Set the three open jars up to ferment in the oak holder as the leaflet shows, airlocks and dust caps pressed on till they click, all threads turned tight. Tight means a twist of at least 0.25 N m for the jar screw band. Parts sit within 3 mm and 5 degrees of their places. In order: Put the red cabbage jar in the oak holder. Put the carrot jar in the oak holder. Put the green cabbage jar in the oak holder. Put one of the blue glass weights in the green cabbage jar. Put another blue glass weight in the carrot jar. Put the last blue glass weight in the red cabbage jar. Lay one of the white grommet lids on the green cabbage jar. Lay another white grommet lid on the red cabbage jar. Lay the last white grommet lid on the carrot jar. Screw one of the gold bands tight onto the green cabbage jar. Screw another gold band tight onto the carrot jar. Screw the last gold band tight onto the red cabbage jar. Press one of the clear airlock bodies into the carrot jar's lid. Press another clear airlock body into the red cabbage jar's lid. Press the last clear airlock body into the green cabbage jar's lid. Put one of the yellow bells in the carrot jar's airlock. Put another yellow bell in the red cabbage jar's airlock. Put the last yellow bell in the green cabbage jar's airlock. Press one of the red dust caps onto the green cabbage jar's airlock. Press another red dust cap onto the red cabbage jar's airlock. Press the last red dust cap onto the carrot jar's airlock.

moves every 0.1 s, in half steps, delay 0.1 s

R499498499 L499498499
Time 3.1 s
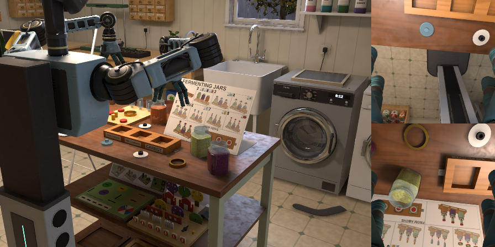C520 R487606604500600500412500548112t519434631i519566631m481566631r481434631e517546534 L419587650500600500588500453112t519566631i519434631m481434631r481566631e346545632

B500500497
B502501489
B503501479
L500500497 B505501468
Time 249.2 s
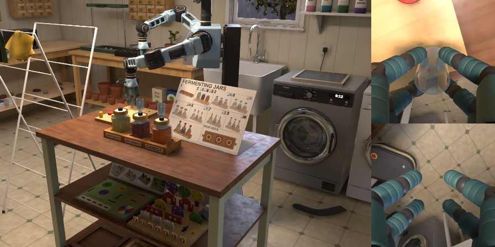C520 R428615871500600500467500594022t519481631i519519631m481519631r481481631e491539910 L420656774500600500444500583009t519512630i519487630m481487630r481513631e463584712

Lt500486494i500522489m500523488r500477488
Lt499492497i500514494m500515494r500484493
L501492499t499494498i500512495m500513495r500486494
L501480499i500512495m500513495r500487494
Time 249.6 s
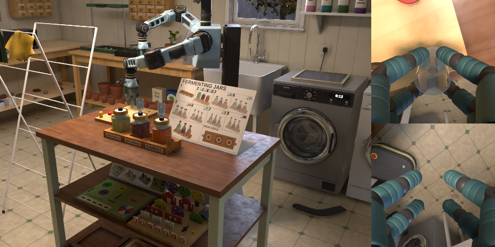C520 R428615871500600500467500594022t519481631i519519631m481519631r481481631e491539910 L420656774500600500444500583007t519511630i519488630m481488630r481511630e463584712

L503464494t499494498i500511496m500512495r500487495
L502450487i500510496r500488495
L503442466t499495498m500511495r500489495
L506438435t499494498m500512495r500488495
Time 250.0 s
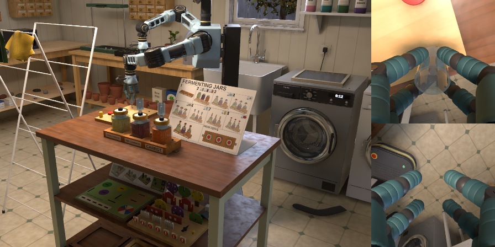C520 R428615871500600500467500594022t519481631i519519631m481519631r481481631e491539910 L420650773499600500444500583008t519511630i519488630m481488630r481512630e463582711

L506438407t499493497i500512495m500513494r500487494
L508440386497500500500t499492497i500513495m500514494r500485494
L508444377r500486494
L509448373t499493497i500512495m500513494e559466434
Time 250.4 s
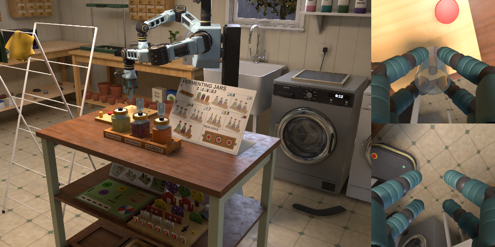C520 R428615871500600500467500594022t519481631i519519631m481519631r481481631e491539910 L421639757499600499444500583007t519511630i519488630m481488630r481512630e469577700

L509450373
L509452373496500499500
L508454371t499494497i500511495m500512495r500487494
L508456371
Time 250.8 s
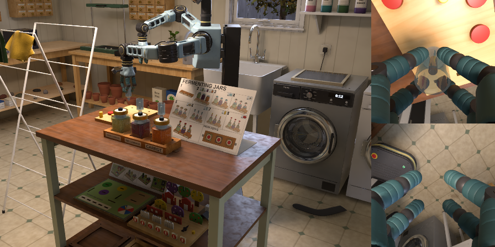C520 R428615871500600500467500594022t519481631i519519631m481519631r481481631e491540910 L422630734499600498444501583007t519511630i519488630m481488630r481512630e481572688

L508456371497500500500
L508456371496500501500t500492497i500513494m500514494r500485493
L510458370t500491496i500514493m500516492r500483492
L508460369t499490496i500515493m500517492
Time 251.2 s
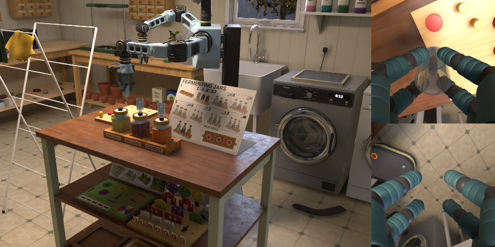C520 R428615870500600500467500594022t519481631i519519631m481519631r481481631e491540910 L423623711498600497444501583007t519511630i519488630m481488630r481512630e493570681

L508462369496500499500
L507466370r500482491
L508472377496500501500
L508480386
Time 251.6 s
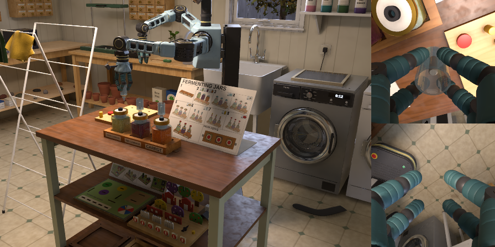C520 R428615870500600500467500594022t519481631i519519631m481519631r481481631e491540910 L424616688499600496444503583007t519511629i519488630m481488630r481512630e500568678

L508492408
L506506438497500500500
L503512469
hold
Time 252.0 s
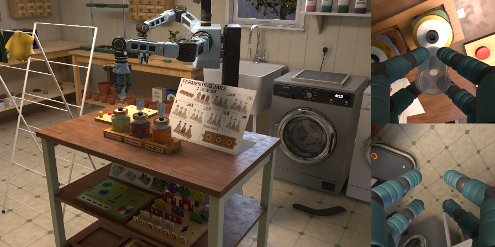C520 R428615870500600500467500594022t519481631i519519631m481519631r481481631e491540910 L425616672498600495444503583007t519511629i519488630m481488630r481512630e503568677

L501502499t499495498i501509496m501511496r501488495
Li501509496m501511496r501488495
Lr501488495
Li501510496m501512495r501488495
